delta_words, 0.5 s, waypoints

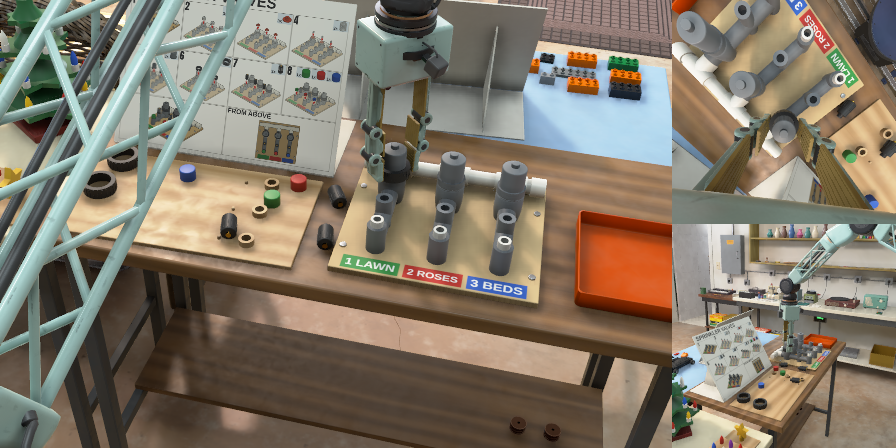R 114 773 1111, 0 100 0, -88 0 -48, 53. Base. Camera 1662, 2 63 77, 100 -3 0

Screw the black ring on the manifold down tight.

R right 1 cw 28 close 10 B500500500
